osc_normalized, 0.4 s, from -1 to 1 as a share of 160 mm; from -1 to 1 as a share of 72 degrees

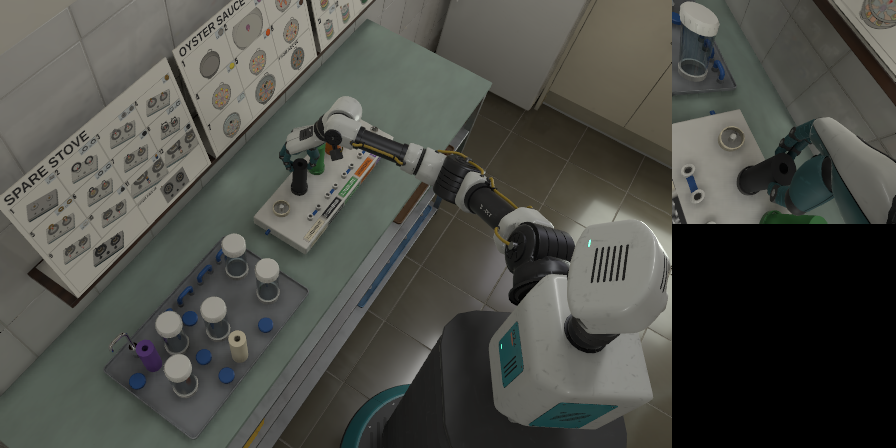R 464 -615 149, -1 -1 -100, 100 3 -1, 31, tips 15 24 124, 24 70 125, 6 70 125, -10 42 56, -22 42 51. Base. Camera 437 354 1485, -5 -51 -86, -100 -3 8

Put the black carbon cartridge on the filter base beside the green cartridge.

[0.000, 0.000, 0.000, 0.000, 0.000, 0.000, 0.26, -0.007, -0.122, 0.026, 0.009, 0.079, 0.018, 0.000, 0.067, 0.014, 0.000, 0.000, 0.000, 0.000, 0.000, 0.000, 0.000, 0.000, 0.000]
